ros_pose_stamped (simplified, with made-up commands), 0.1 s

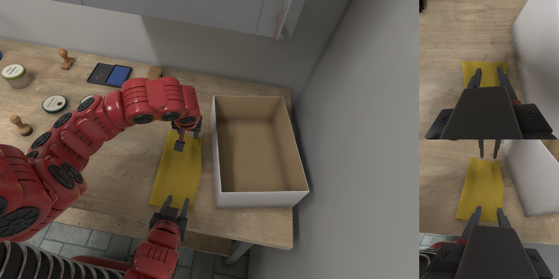R 316 331 922, -1 76 -65, 100 2 0, 36. L 296 555 922, -3 29 -96, 100 8 0, 36. Camera 393 101 1599, -3 55 -83, 98 17 7
right_pose: {position: {x: 0.3156, y: 0.3315, z: 0.9220}, orientation: {x: -0.636, y: -0.649, z: -0.293, w: 0.298}}
right_gripper: {position: 0.0362}
left_pose: {position: {x: 0.2959, y: 0.5548, z: 0.9224}, orientation: {x: -0.672, y: -0.725, z: -0.100, w: 0.110}}
left_gripper: {position: 0.0355}

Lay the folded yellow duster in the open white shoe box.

right_pose: {position: {x: 0.3187, y: 0.3354, z: 0.9061}, orientation: {x: -0.647, y: -0.649, z: -0.283, w: 0.283}}
left_pose: {position: {x: 0.3033, y: 0.5546, z: 0.9070}, orientation: {x: -0.679, y: -0.720, z: -0.098, w: 0.106}}
